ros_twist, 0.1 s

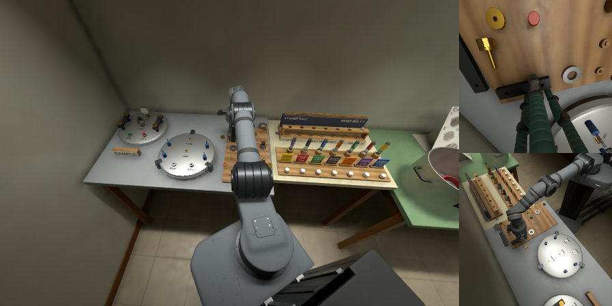R 688 -251 30, 4 6 -100, -100 4 -4, 41. Base. Head -28 51. Camera 7 133 832, 55 -29 -78, -47 -88 0

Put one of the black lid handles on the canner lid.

twist: {linear: {x: -0.008, y: 0.027, z: 0.110}, angular: {x: 0.00, y: 0.00, z: 0.00}}
gripper: {position: 0.031}
cmd_vel: {linear: {x: 0.000, y: 0.000}, angular: {z: 0.00}}
head: {pan: 0.00, tilt: 0.00}
